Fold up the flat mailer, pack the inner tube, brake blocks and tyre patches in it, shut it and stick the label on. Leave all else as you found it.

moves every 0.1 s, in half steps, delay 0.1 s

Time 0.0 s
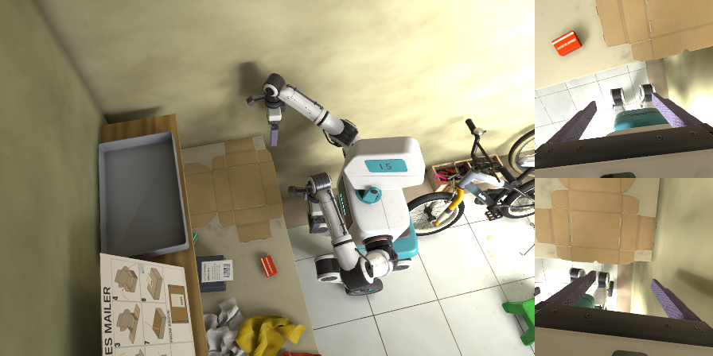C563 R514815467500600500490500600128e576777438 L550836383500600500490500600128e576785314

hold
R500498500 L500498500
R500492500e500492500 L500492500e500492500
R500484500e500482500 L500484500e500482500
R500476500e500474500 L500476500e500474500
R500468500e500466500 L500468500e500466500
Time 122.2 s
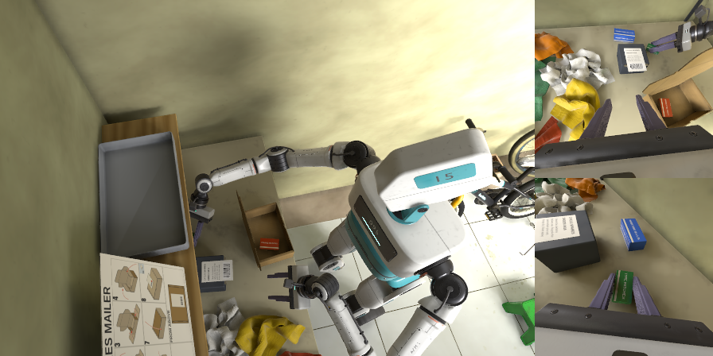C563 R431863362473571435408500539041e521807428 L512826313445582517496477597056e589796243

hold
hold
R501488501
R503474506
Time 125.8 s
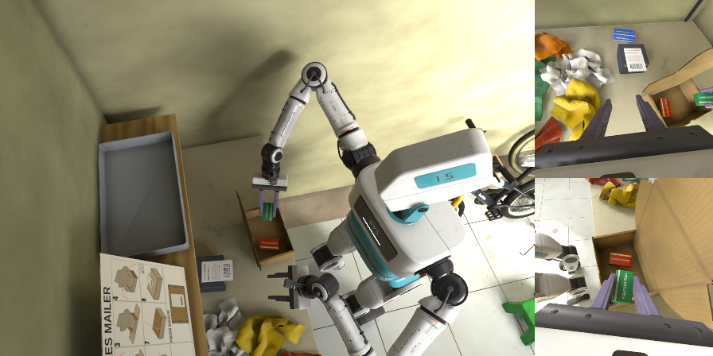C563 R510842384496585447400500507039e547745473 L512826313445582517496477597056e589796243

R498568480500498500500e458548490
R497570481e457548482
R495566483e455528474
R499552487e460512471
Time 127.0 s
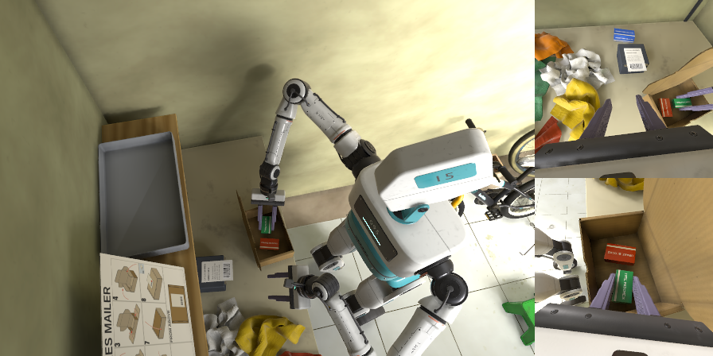C563 R509862379497585447400500506046e534755466 L512826313445582517496477597056e589796243

R499506501
R499500501
R500490503
R501478504
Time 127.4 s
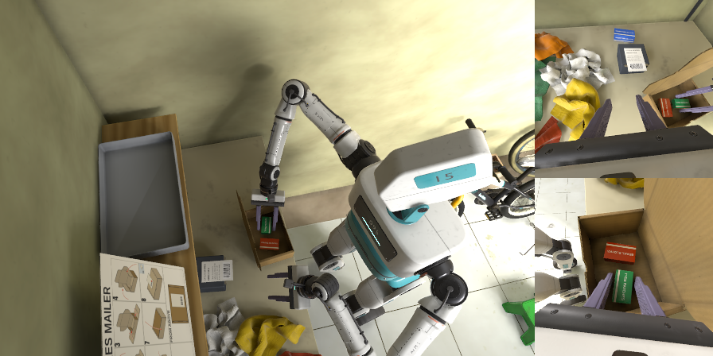C563 R509862379497585448400500506052e534754466 L512826313445582517496477597056e589796243

R500458508
R501440513
R502434514e545486529
R505436514e533454510
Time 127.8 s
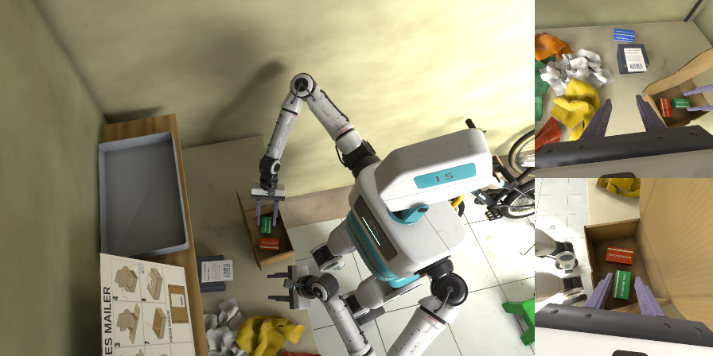C563 R509851382496585447400500506052e543754472 L512826313445582517496477597056e589796243

R502438520e531440501
R502442520e535448503
R501450518e532466506
R501466510e522480504
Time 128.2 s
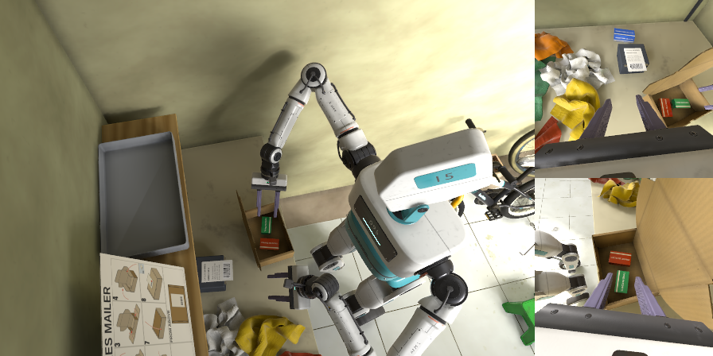C563 R509838386496585448400500507052e550743473 L512826313445582517496477597056e589796243

R500484503
hold
R499500501
hold
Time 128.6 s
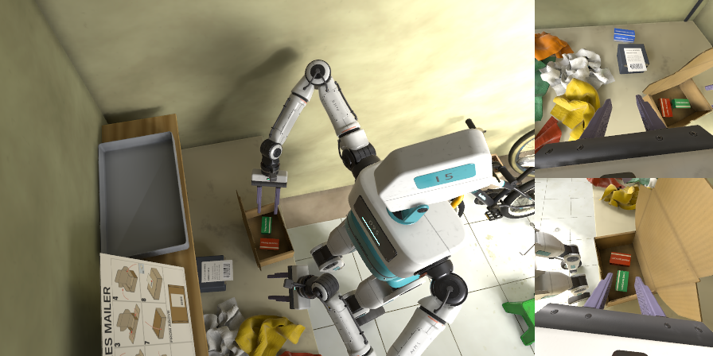C563 R509836386497585448400500506052e551741473 L512826313445582517496477597056e589796243

hold
R504500510500496500500 L497502484499498501540
R509498524501490499500 L490502466497496503540
R516494542502486496500 L482502441494494503540
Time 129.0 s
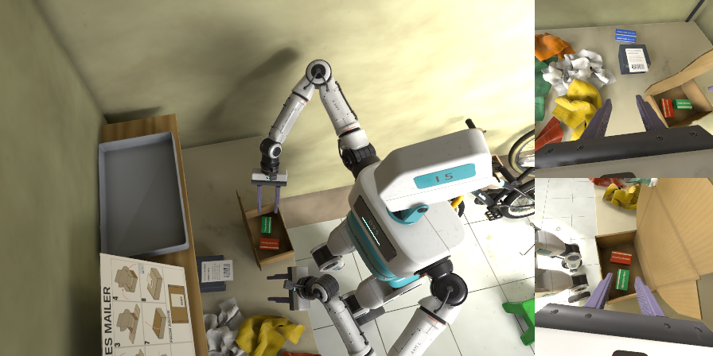C563 R510836389499585448400500503052e553742474 L511826309444581515495478597056e591796242

R524492556503482494500 L477504424493492504540
R525492564503480494500 L476504414493490504540
R525492564505478493500 L476504411493488504532
R524494565505478493500 L474504412493488504500
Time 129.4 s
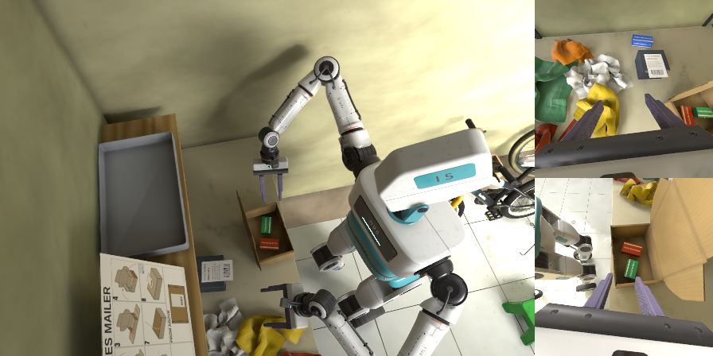C563 R515834402510586450401505488052e560740477 L506827292441580507488483598096e597795237

R524494562504480496500 L476504417491490502500
R520494549503484497500e514484498 L481504434493492504500
R514496533502488496500 L488502454
R506500516 L494502478499498501500
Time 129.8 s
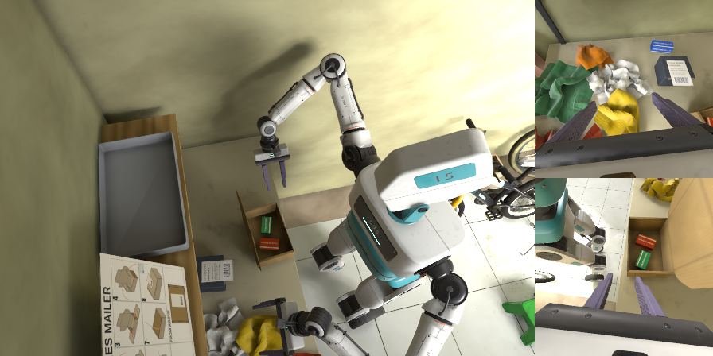C563 R520833413518587454403508476052e564738477 L502828277439579500483487598128e602794234

R501500504
hold
hold
hold
hold
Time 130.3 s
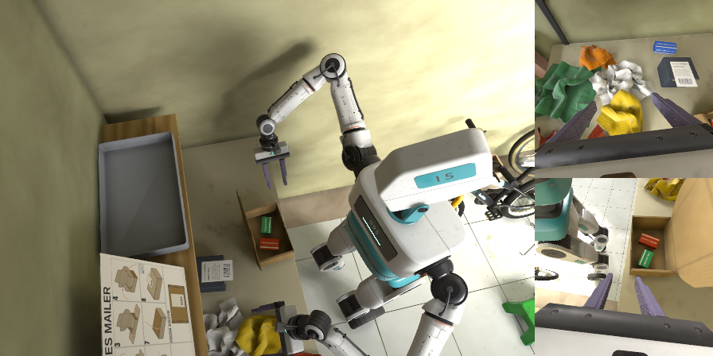C563 R520833413519587454403508476052e564738477 L501828276439579499483487598128e602794234

hold
L501500501
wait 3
B500500496
B500500483
B502500466
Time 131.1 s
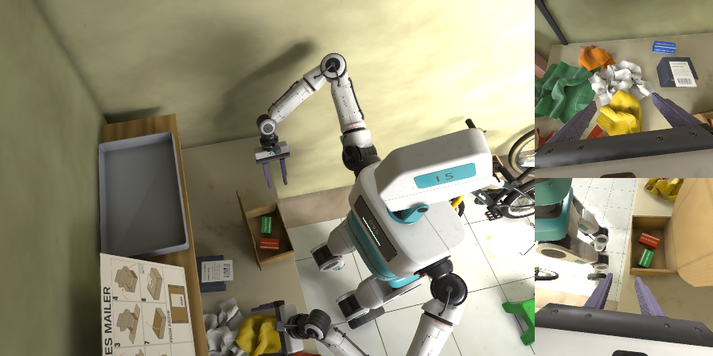C563 R521833415518587454403508478052e566738478 L500828279439579501485487598128e599794235

L498500504 B503500451
R500502503 B503500441
L499500501 B503500436
B504500437
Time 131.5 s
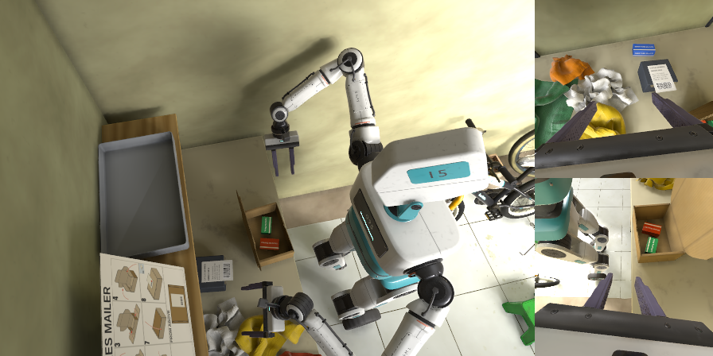C563 R531833431510587451400508495052e586738485 L486828301440579511501487599128e577794240

B504500445
B502500458
B501500474
R501498499 L501498499 B503500489
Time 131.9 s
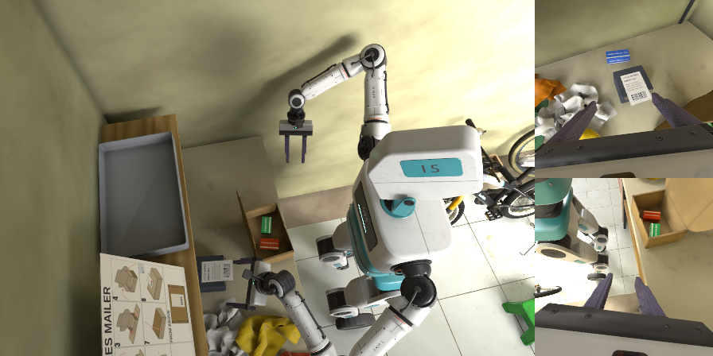C563 R540833442503587450401508508052e602738489 L479828319442579519514488598128e560794247

R497500497 L502500496 B512500495
R497500497 L499502496500500500500 B526499493
B536499489
R496502501 B535500489
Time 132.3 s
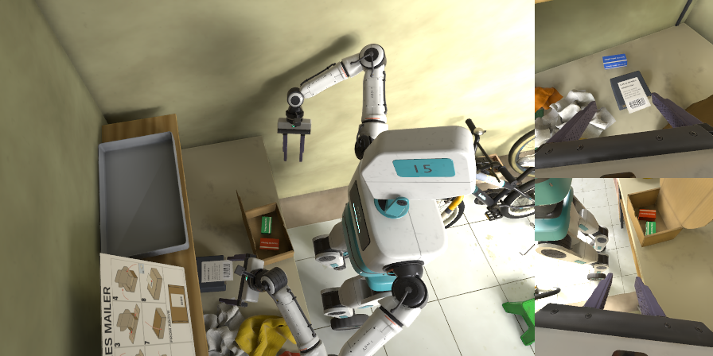C563 R532833443502587450401508510052e595738488 L468828321442579520517488598128e548794247

B522500493
hold
hold
hold
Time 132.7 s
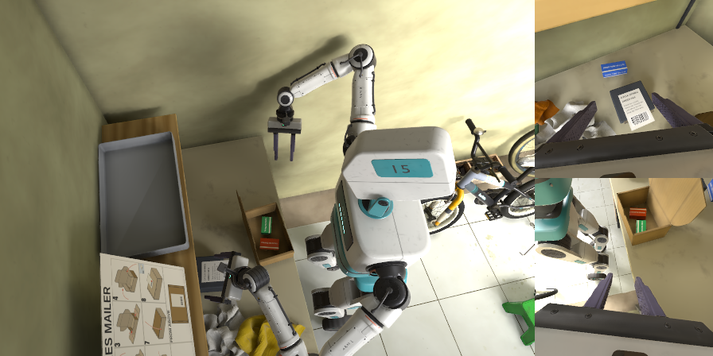C563 R528833444501587450401508511052e591738488 L462827322442579521518488598128e541794248

hold
hold
hold
L498496480496494504500
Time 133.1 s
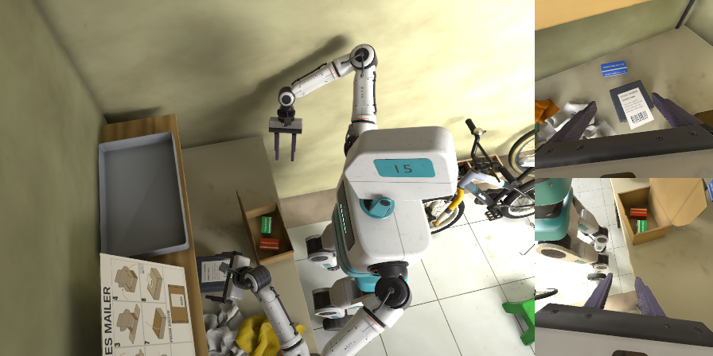C563 R528833444501587450401508511052e591738488 L463828322442579521518488598128e542794248

L490496463494488508500
L464508463491484511500
L435524476490482512500
L418536502492486510500
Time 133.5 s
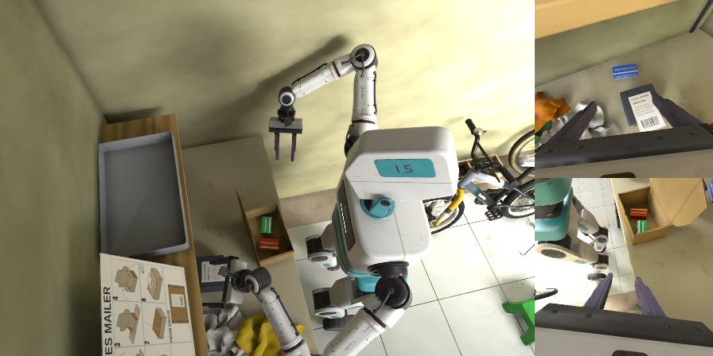C563 R528833444501587450401508511052e591738488 L455830315435575509508495600128e541795249

L414542524496492504500
L415542534496494504500
L413542536497496506500e461506573
L413544536497496506500e464502576
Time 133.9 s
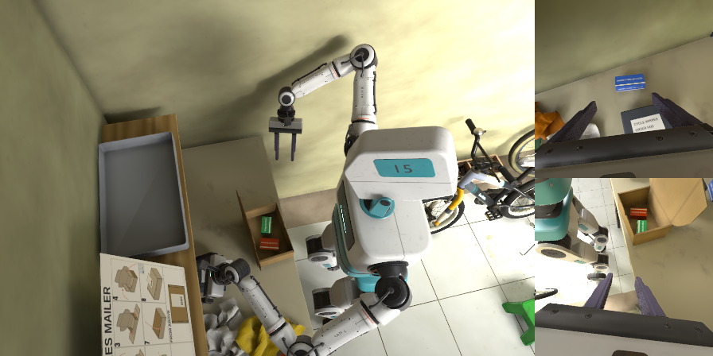C563 R528833444501587450401508511052e591738488 L436839321433574503502498600128e532798264

L418540534498496504500
L436532528498496504500
L457520518
L478508509
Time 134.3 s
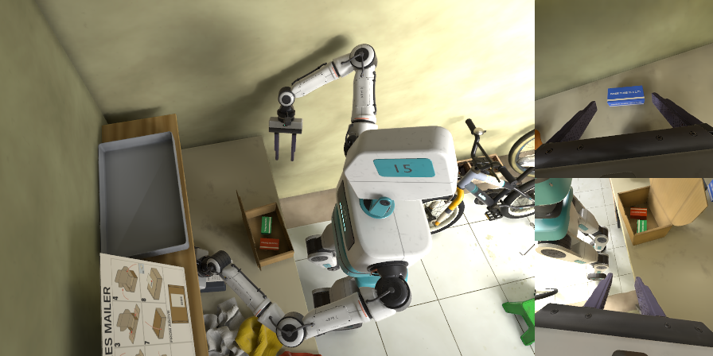C563 R528833444501587450401508511052e591738488 L422846326431573500500500600128e527798279

hold
hold
hold
L496510501
L490520501
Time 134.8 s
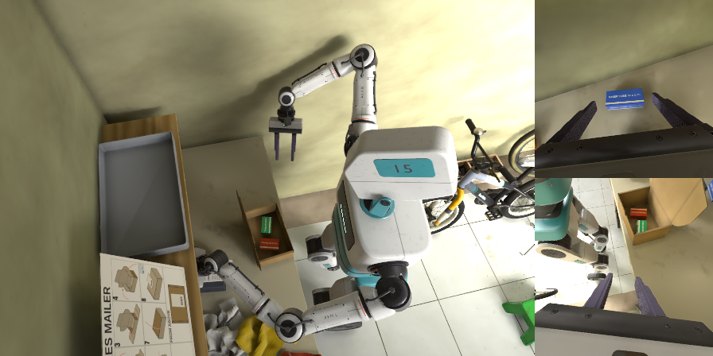C563 R528833444501587450401508511052e591738488 L421847327431572500500500600128e526798280

L484534501
L479542500
L476546503
L476546503
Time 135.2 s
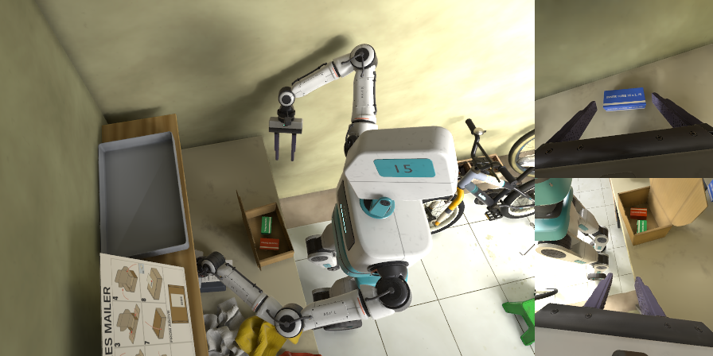C563 R528833444501587450401508511052e591738488 L417854327431572500500500600128e526800286

L482536501
L489524499
hold
L500504500
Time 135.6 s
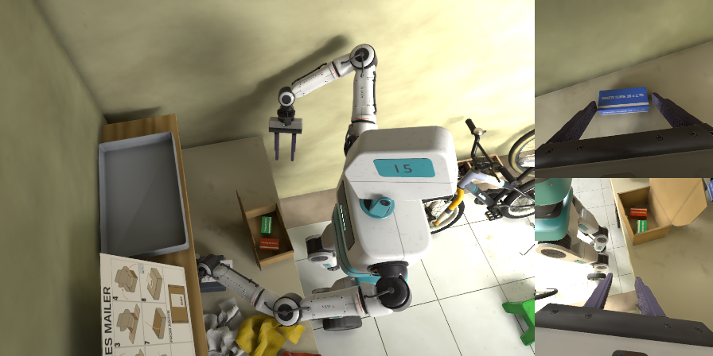C563 R528833444501587450401508511052e591738488 L414861327431572500500500600128e526800292

L500500500
hold
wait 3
L497498500
hold
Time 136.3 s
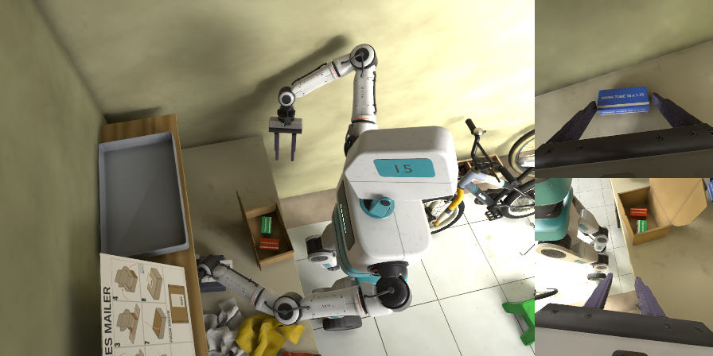C563 R528833444501587450401508511052e591738488 L414862327431572500500500600128e526800292

hold
hold
L500502500500500500497
L497504500
hold
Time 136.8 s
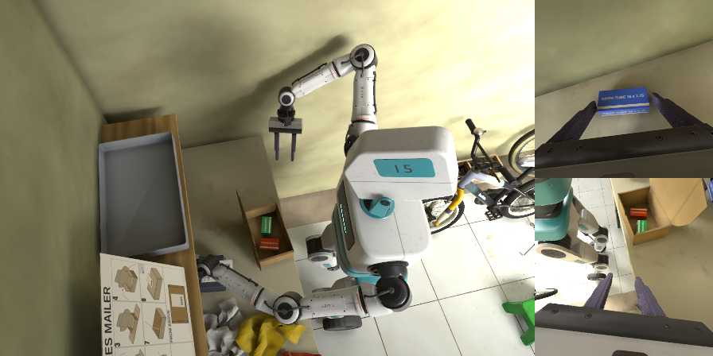C563 R528833444501587450401508511052e591738488 L413861327431572500500500600128e525800293

L497502500
hold
L500502500500500500497
hold
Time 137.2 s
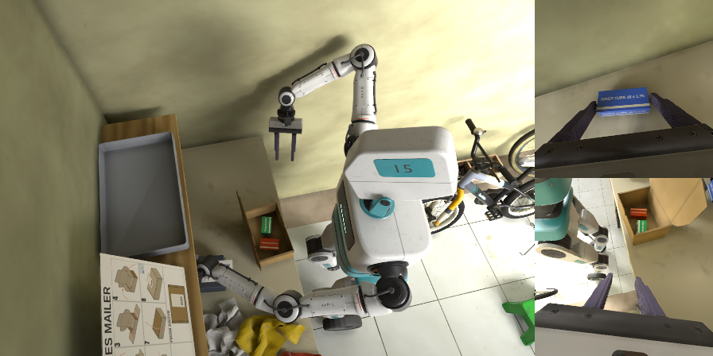C563 R528833444501587450401508511052e591738488 L413862327431572500500500600122e525800293

L500502500500500500497
L499500499
L500500500500500500497
hold
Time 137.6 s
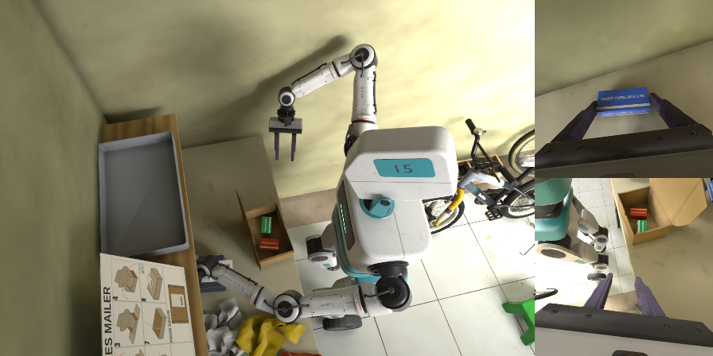C563 R528833444501587450401508511052e591738488 L413862327431572500500500600116e525800293

L500500500500500500497
hold
L500500500500500500497
hold
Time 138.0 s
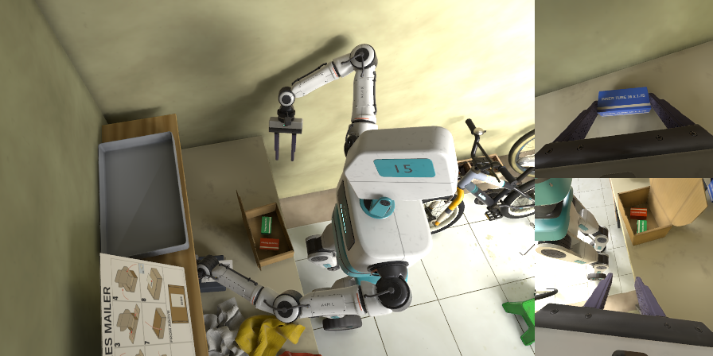C563 R528833444501587450401508511052e591738488 L413862327431572500500500600111e525800293

L500500500500500500497
hold
hold
L503488500
L510474499
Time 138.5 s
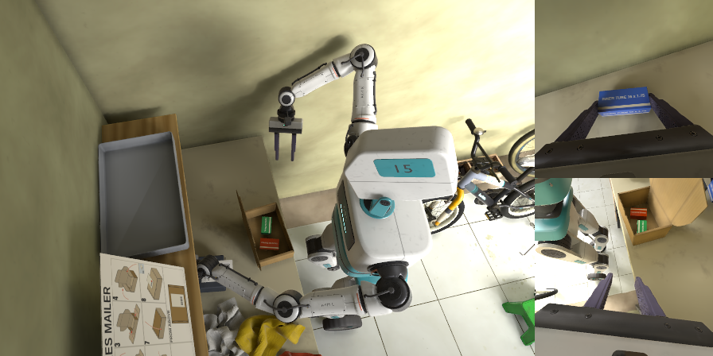C563 R528833444501587450401508511052e591738488 L413862327431572500500500600110e525800293

L522454494
L538442485e505490428
L555440466
L572448448
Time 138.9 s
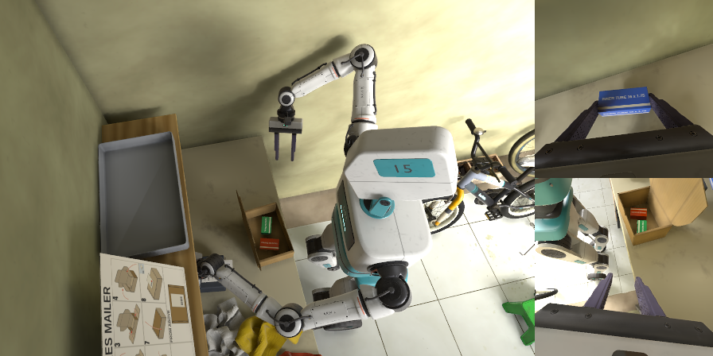C563 R528833444502587450401508511052e591738488 L421850324431572500500500600110e527799278

L578452440
L578452437
L577452439
L574456441
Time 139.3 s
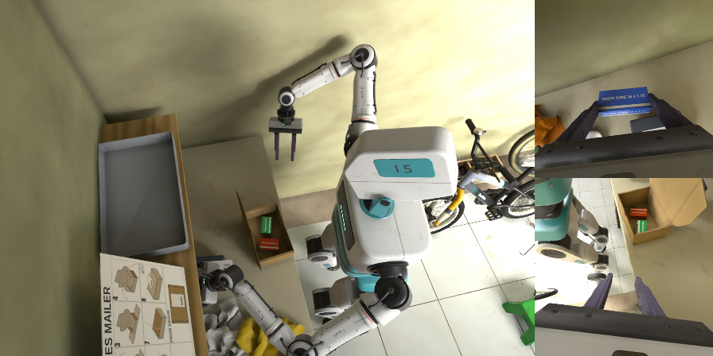C563 R528833444502587450401508511052e591738488 L438840310430572500500500600110e537798256

L560466453
L540476469
L519488485e511488482
L506496495e500490494
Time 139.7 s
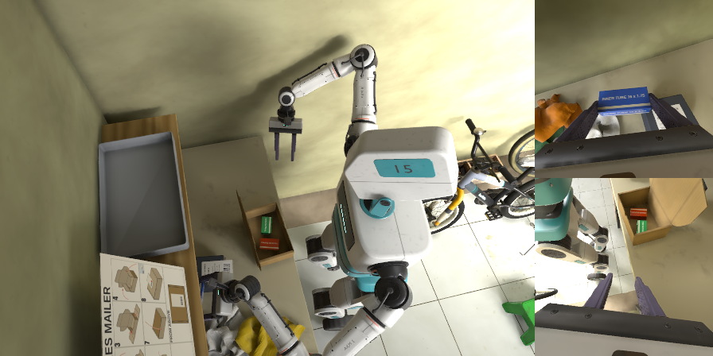C563 R528833444501587450401508511052e591738488 L448835303431572500500500600110e543796247

hold
hold
B499500500
B492500502
B478500506
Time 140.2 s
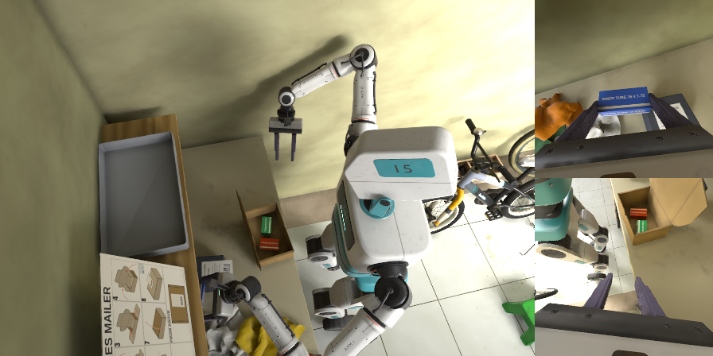C563 R528833444502587450401508511052e592738488 L448835303431572500500500600110e545796247

B464500509
B452499512
B445499514
B442499514
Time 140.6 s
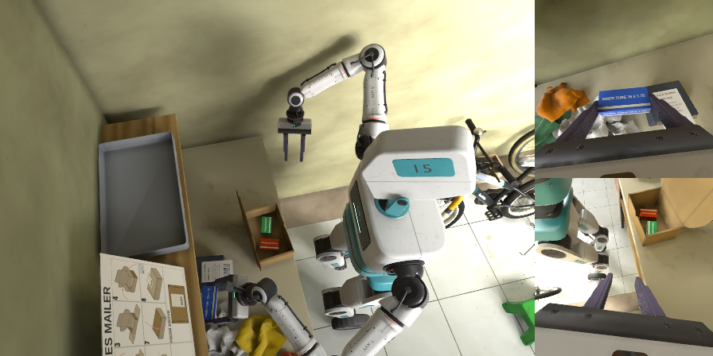C563 R542833443503587450401508508052e607738489 L466835300431572498497500600110e568796247

B444500513
L500500500 B451500512
B462500510
B476499507
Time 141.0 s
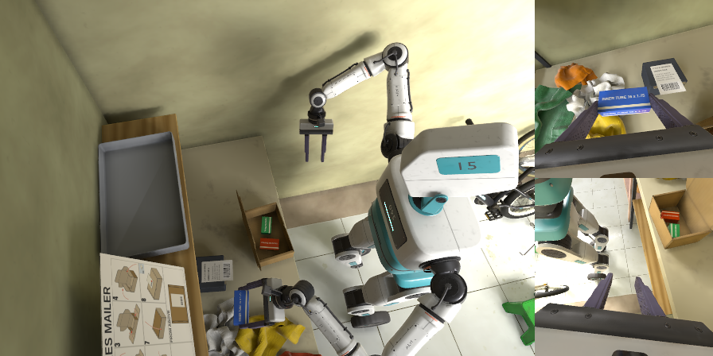C563 R562833442505587450400508504052e624738491 L492834296431572495493500600110e593796247

B490499503
hold
hold
hold
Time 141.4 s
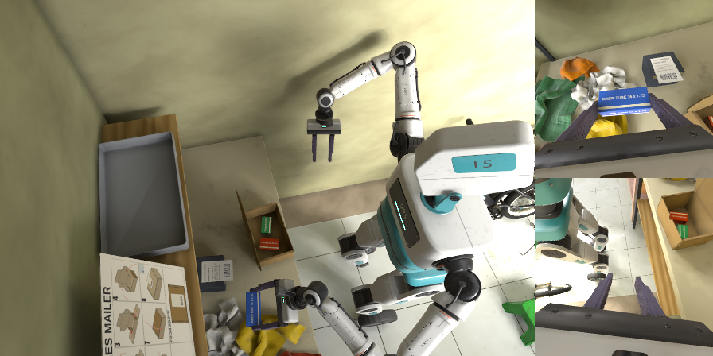C563 R565833442505587450400508504052e626738492 L497835296431572495492500600110e596796247

hold
hold
hold
L517494506
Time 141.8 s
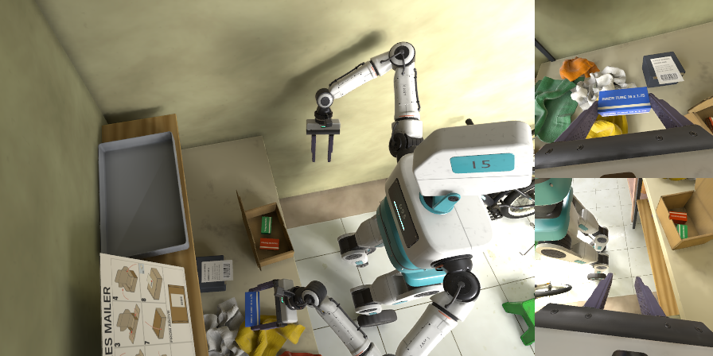C563 R565833442505587450400508504052e626738492 L496835296431572495492500600110e596796247

L536486516500502497500
L561478528499502496500
L577472541500502494500
L580476555500504494500
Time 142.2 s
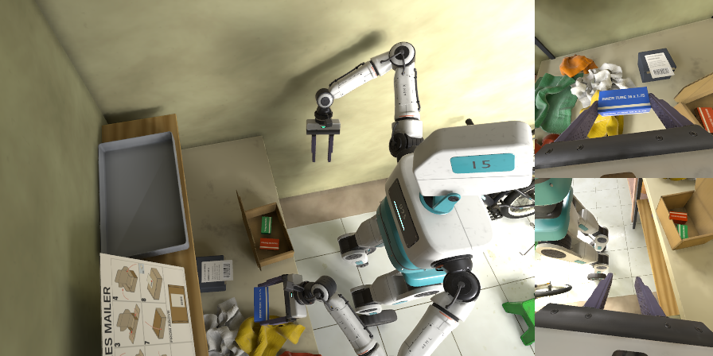C563 R565833442505587450400508504052e626738492 L509830302433574496493500600110e598795246

L568482568499504493500
L543496586499504493500e454502547
L517508598e443506565
L501516602500502497500
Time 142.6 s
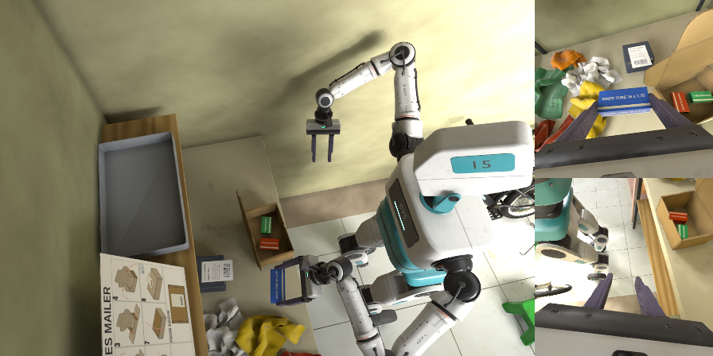C563 R566833442505587450400508504052e626738492 L518829320436576497496501600110e590796255

L495518602502504496500
L494518603
L495518605500502497500
L496518603500502497500e465502589
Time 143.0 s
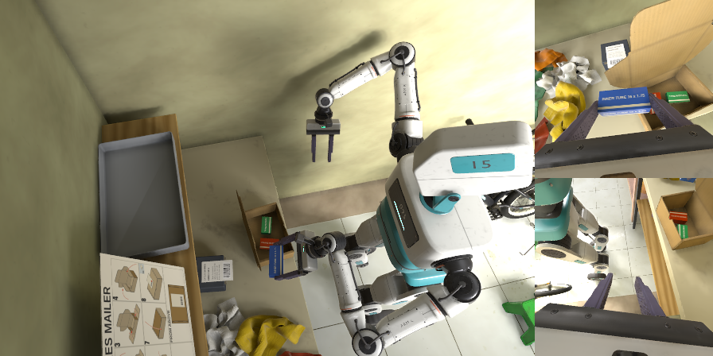C563 R565833442505587451400508504052e626738492 L517833342438578498497501600110e580799274

L495518602500504497500
L494518600
L494516597501504499500
L496512576
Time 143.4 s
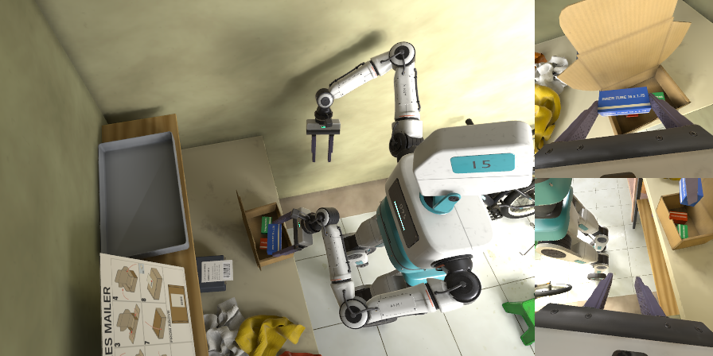C563 R565833442505587451400508504052e626738492 L516837364439580499499501600110e575799294

L498508551501502499500
L500504524
hold
hold
